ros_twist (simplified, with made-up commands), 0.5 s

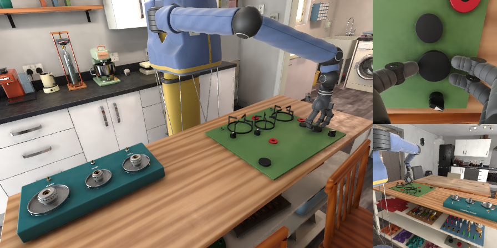R 846 214 22, 0 -1 -100, 9 100 -1, 50, tips 0 -38 163, 15 35 162, -15 35 162. Base. Camera 1282 -838 584, -76 46 -47, 55 83 -7

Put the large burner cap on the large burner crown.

twist: {linear: {x: 0.000, y: 0.000, z: -0.007}, angular: {x: 0.00, y: 0.00, z: 0.00}}
gripper: {position: 0.046}
thumb: {thumb_x: 0.000, thumb_y: -0.001, thumb_z: 0.002}
index: {index_x: 0.000, index_y: -0.009, index_z: -0.001}
middle: {middle_x: 0.000, middle_y: -0.004, middle_z: -0.001}
cmd_vel: {linear: {x: 0.000, y: 0.000}, angular: {z: 0.000}}
